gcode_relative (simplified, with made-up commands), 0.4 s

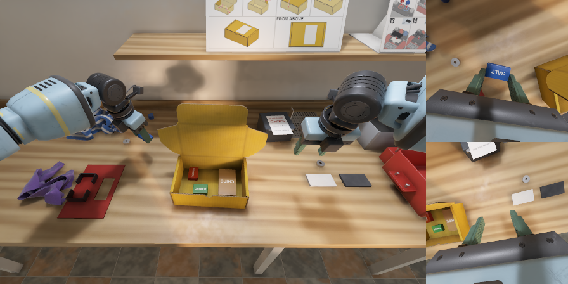R 514 -266 182, 25 -2 -97, -3 -100 1, 57. L 645 246 114, 18 -13 -97, -59 -80 0, 49. Base. Head 0 46. Camera 166 0 572, 70 0 -71, 0 -100 0

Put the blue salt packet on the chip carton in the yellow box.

T2 G91 G1 X-82.8 Y-12.7 Z39.7 A-0.3 B0.3 C6.8 S44.1
